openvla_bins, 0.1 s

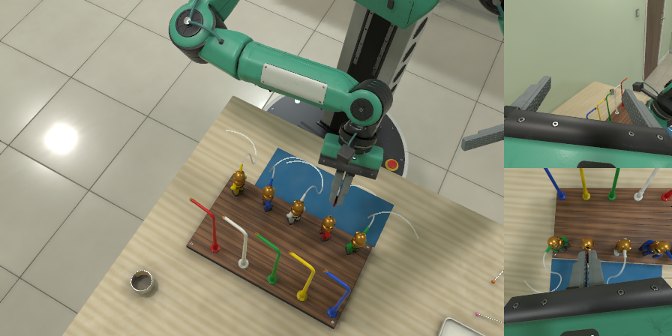R 168 57 1041, -18 83 53, -96 -28 10, 4. L 347 -2 755, -96 27 -11, -26 -61 75, 110. Camera 1084, 4 -47 -88

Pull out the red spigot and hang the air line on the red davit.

126 120 113 128 129 129 0 128 128 128 128 128 128 255
